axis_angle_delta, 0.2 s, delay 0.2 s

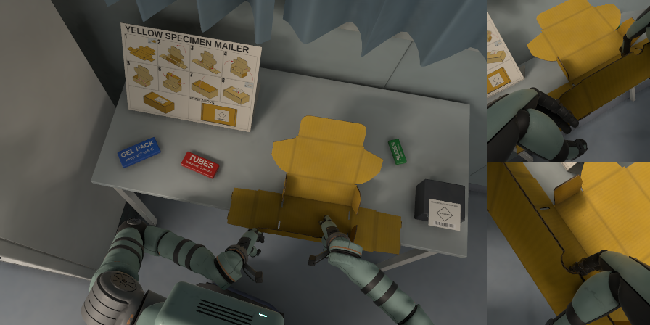R 430 -164 820, -10 -5 -99, 91 40 -11, 81, tips 12 -15 100, 18 89 104, 3 89 105. L 332 7 846, 11 -36 -93, -98 -20 -3, 18, tips 13 -24 104, 18 -54 105, 4 -55 105. Base. Camera 130 -23 2070, 33 13 -94, 37 -93 0

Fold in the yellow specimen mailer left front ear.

right position: -0.1 0.0 -0.7; rotation: -0.17 0.98 0.10 2.0; thumb: 0.0 0.1 0.0; index: 0.0 0.0 0.0; middle: 0.2 0.2 0.1
left position: 0.2 0.0 -0.2; rotation: -0.25 0.50 0.83 0.3; gripper: 0.8; thumb: 0.0 -0.4 -0.1; index: -0.1 0.4 -0.1; middle: 0.0 0.3 0.0
base: 0.0 0.0 0.0
